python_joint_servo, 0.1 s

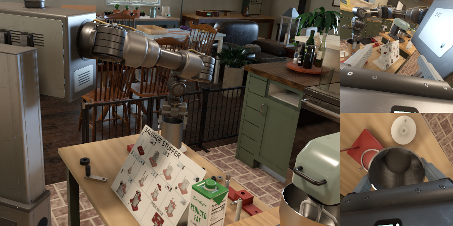R joints 69 43 -89 81 -66 -15 -76, 564 -341 174, 12 6 -99, 35 -94 -1, 103. L joints 22 49 -6 131 -60 41 -103, 340 163 511, -20 -98 -7, -97 19 18, 110. Torso joints 927. Base. Camera -972 -786 852, 89 27 -36, 31 -95 7
right.servo_j([1.203, 0.743, -1.556, 1.417, -1.154, -0.255, -1.323])
right.gripper.move(0.103)
left.servo_j([0.389, 0.850, -0.101, 2.292, -1.045, 0.715, -1.800])
left.gripper.move(0.110)
torso.move(0.927)
base.move(0.000, 0.000, 0.000)

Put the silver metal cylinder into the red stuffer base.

right.servo_j([1.223, 0.723, -1.581, 1.528, -1.148, -0.241, -1.523])
right.gripper.move(0.093)
left.servo_j([0.386, 0.851, -0.099, 2.295, -1.044, 0.716, -1.800])
